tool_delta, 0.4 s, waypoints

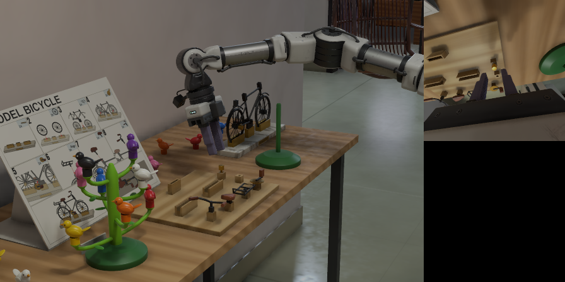R 1 544 1675, 25 96 -14, 48 0 88, 30. Camera 637, -1 30 95, 100 2 0

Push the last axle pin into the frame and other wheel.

R501500540500502500500
